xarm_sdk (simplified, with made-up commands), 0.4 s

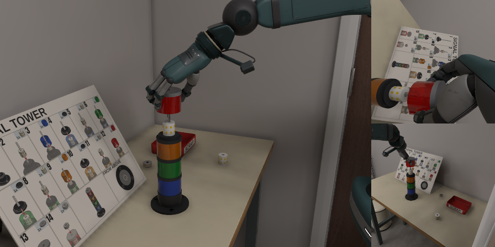R 611 45 274, 37 -41 -84, 74 67 0, 51, tips 16 13 124, 24 79 125, 7 80 125. Camera 483 840 506, 11 -93 -34, -99 -11 0
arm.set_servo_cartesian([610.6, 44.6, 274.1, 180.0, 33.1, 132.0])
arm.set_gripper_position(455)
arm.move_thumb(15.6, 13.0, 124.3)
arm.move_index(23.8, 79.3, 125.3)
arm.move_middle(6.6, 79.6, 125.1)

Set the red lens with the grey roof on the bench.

arm.set_servo_cartesian([614.7, 13.1, 307.1, 180.0, 33.1, 128.8])
arm.set_gripper_position(324)
arm.move_thumb(16.4, 29.2, 122.2)
arm.move_index(22.9, 71.0, 124.3)
arm.move_middle(6.5, 70.4, 123.2)
